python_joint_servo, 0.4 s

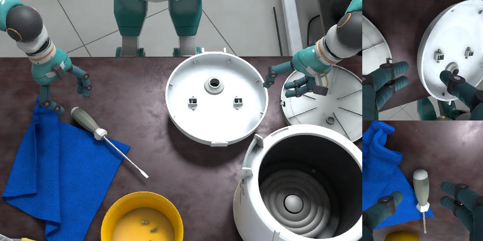R joints 124 91 -91 128 93 -60 -70, 475 -200 74, 23 24 -94, -71 70 0, 52, tips 0 -36 145, 12 32 147, -12 32 147. L joints 131 102 -98 109 -54 71 -64, 471 294 123, 0 -43 -90, -1 -90 43, 43, tips 0 33 146, 12 -27 147, -12 -27 147. Torso joints 320. Camera 988 32 1028, -43 3 -90, 2 100 2
right.servo_j([2.166, 1.588, -1.585, 2.242, 1.619, -1.049, -1.226])
right.gripper.move(0.052)
right.move_thumb(0.000, -0.036, 0.145)
right.move_index(0.012, 0.032, 0.147)
right.move_middle(-0.012, 0.032, 0.147)
left.servo_j([2.288, 1.788, -1.717, 1.902, -0.936, 1.242, -1.108])
left.gripper.move(0.043)
left.move_thumb(0.000, 0.033, 0.146)
left.move_index(0.012, -0.027, 0.147)
left.move_middle(-0.012, -0.027, 0.147)
torso.move(0.320)

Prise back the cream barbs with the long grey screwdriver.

right.servo_j([2.072, 1.464, -1.613, 2.165, 1.496, -0.973, -1.168])
right.gripper.move(0.050)
right.move_thumb(0.000, -0.034, 0.145)
right.move_index(0.012, 0.033, 0.147)
right.move_middle(-0.012, 0.033, 0.147)
left.gripper.move(0.038)
left.move_thumb(0.000, 0.029, 0.146)
left.move_index(0.012, -0.028, 0.147)
left.move_middle(-0.012, -0.028, 0.147)
